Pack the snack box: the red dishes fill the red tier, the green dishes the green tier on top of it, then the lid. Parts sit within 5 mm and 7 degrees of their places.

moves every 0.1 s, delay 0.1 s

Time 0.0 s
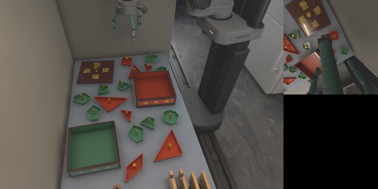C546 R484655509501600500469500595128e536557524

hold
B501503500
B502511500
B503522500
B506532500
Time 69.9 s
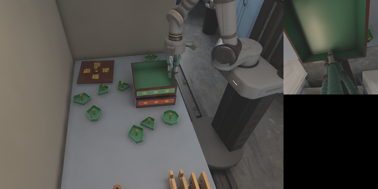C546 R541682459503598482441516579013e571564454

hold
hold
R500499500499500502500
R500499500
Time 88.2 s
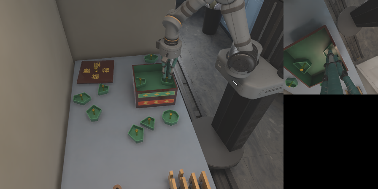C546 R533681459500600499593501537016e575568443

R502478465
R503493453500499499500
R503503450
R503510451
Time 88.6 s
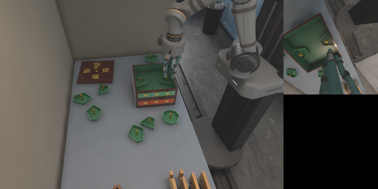C546 R534671445500600500592500538028e583564435

R503514452499499500500e501508480
R502519455
R502524458500499500500
R501532465
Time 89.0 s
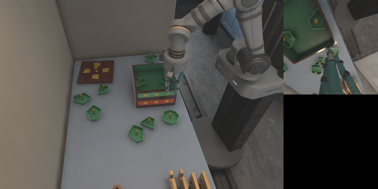C546 R536677425501600500592500539028e583567426

R501539474499499501500
R501537484
R500528494
R500517499
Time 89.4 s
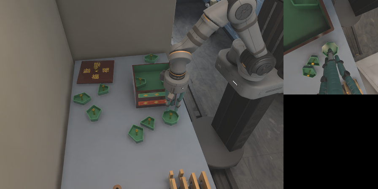C546 R536692413501600500592499540028e575574419

R500507501
hold
hold
hold
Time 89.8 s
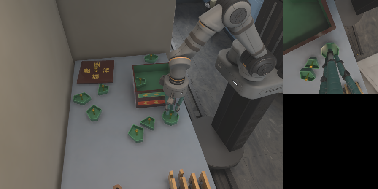C546 R537697412500600499592500540028e573576419

R499506500
R499513500
R500517500
R500515500500500500481
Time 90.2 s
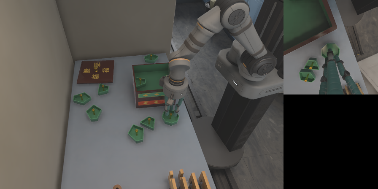C546 R536699412500600499592500540028e571578419

R500509500
R500504500
hold
hold
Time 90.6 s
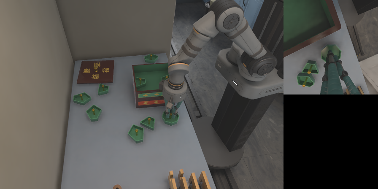C546 R536704412500600499592500540013e568581418

hold
R500490500500500500496
R500478500
R500463501500501500500
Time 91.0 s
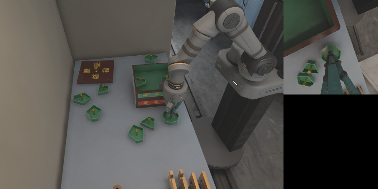C546 R536702412500600499592500540012e569580418

R499452502500503500500
R497447506500505499500
R495449512500506499500
R490456523500507499500
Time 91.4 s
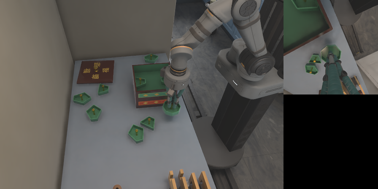C546 R536683414499600499593501536012e580570421

R485463533500508499500
R481474542500508499500
R479484547501507500500
R478492550501507500500
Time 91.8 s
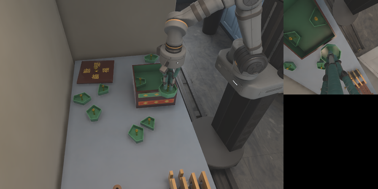C546 R530667427500600499597500526012e582566428

R479497551500508500500
R479503550500507500500
R480508546501506500500
R486514532
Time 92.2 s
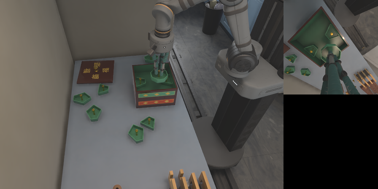C546 R520665448500600499599500515012e573567438

R492516516500501501500
R498510505
R500503501e502504498
R500500500
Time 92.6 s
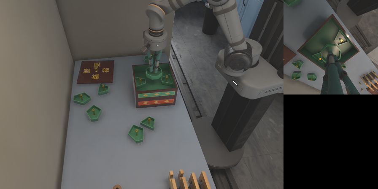C546 R516671458500600499599500512012e566570443

R500500500501500500500
R500500500
hold
hold
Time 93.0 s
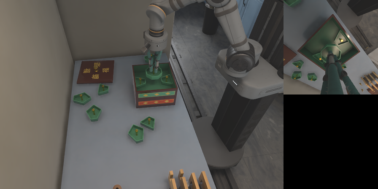C546 R516671458500600500599500512012e567570443

hold
R500503500
R500508500499501500500
R500514500
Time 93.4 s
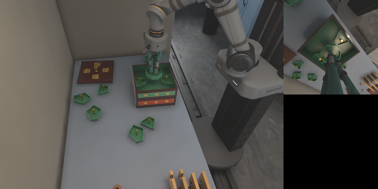C546 R516672457500600499599500512012e567571443

R500519500500500500500
R500521499
R500520499
R500517500
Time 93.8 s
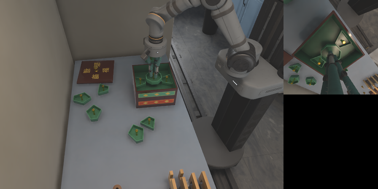C546 R516680457500600499599500511012e564573444

R500514501
R500511500
R500506500
hold
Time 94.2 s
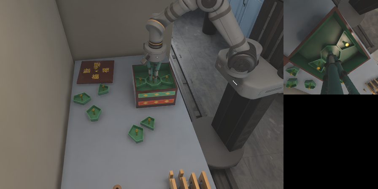C546 R516686457500600499599500511012e561576444

R500501500
hold
hold
R500500500
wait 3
R500500500500500500510
R500500500500500500504
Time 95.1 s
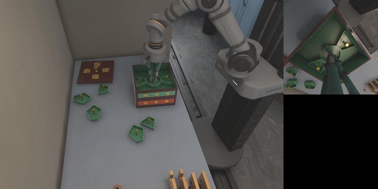C546 R516686457500600499599500511012e561576444

hold
hold
R500497500
R500488500
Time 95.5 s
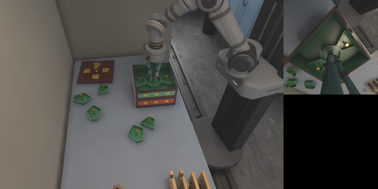C546 R516686457500600499599500511016e561576444

R500477497
R499465490500499500500
R497464478500498500512
R495477463500497500500
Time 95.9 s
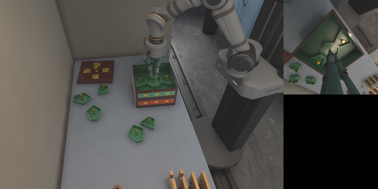C546 R516676456500600499599500512016e565572442

R494492451500496499500
R493503447500496499500
R493509447500496500500
R494512449500496500500
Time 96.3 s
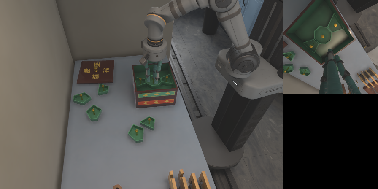C546 R514671436500600500599500517028e567571433

R494516451499496500500
R494522453499496500500
R495529458499496501500
R496538467499496501500
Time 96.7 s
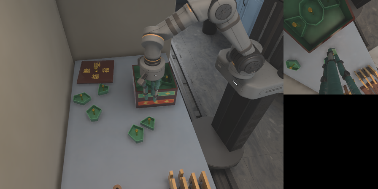C546 R511678415501600500597499523028e562577422

R497540477499497501500
R497533489
R499521497
R500509501
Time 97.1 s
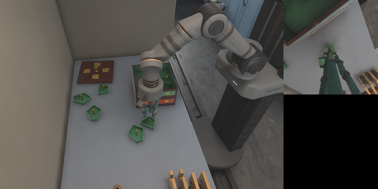C546 R510693404501600500596499527028e556585415

R500502501
R500500501500500500500
hold
hold
R499507500
